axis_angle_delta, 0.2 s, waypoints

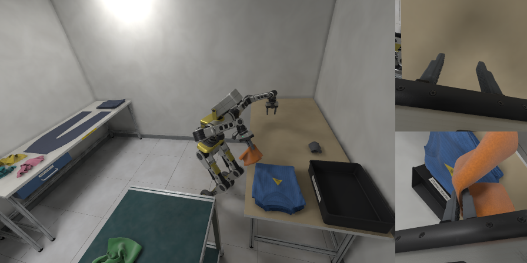R 467 -158 1066, 60 -6 -79, -79 9 -61, 8. L 277 521 981, 0 0 -100, 81 59 0, 60. Base. Camera 991 -1088 1913, -64 55 -54, 71 69 -13

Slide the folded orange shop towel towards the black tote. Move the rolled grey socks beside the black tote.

right position: 0.0 0.0 0.1; rotation: 0.10 -0.04 0.99 0.5; gripper: 0.6
left position: 0.0 0.0 0.0
base: 0.0 0.0 7.0
